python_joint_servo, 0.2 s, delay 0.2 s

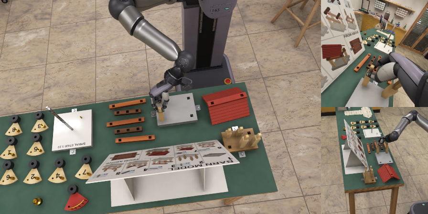R joints 124 59 51 114 55 93 -26, 527 -306 118, 51 -7 -86, -3 -100 6, 1, tips 13 30 104, 13 48 106, 5 38 52, -9 36 47. Torso joints 678. Base. Camera 930 -272 958, -44 -3 -90, 11 99 -9
arm.servo_j([2.156, 1.025, 0.896, 1.982, 0.964, 1.620, -0.455])
arm.gripper.move(0.001)
arm.move_thumb(0.013, 0.030, 0.104)
arm.move_index(0.013, 0.048, 0.106)
arm.move_middle(0.005, 0.038, 0.052)
arm.move_ring(-0.009, 0.036, 0.047)
torso.move(0.678)
base.move(0.000, 0.000, 0.000)

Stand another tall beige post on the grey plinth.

arm.servo_j([2.143, 1.045, 0.880, 1.993, 0.936, 1.585, -0.452])
arm.move_thumb(0.013, 0.037, 0.102)
arm.move_index(0.014, 0.040, 0.102)
